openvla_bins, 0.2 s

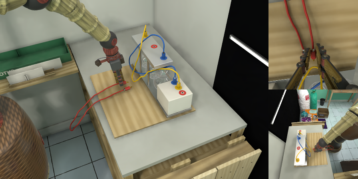R -74 -44 1345, 16 66 73, -28 -68 68, 16. Camera 1773, -6 -73 -68

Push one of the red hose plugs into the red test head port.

127 121 111 140 152 172 0
